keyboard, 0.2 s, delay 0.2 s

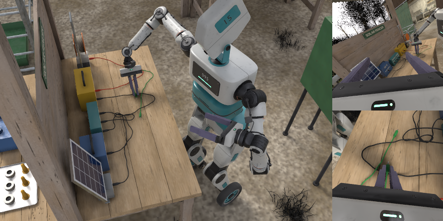R -191 1575 1523, 18 81 -56, -95 0 -30, 13. L 144 1168 959, -85 11 52, 52 32 79, 128. Base. Camera 1592, 0 75 66, 100 0 0

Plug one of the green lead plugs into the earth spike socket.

R> a2 r8 w2 x13
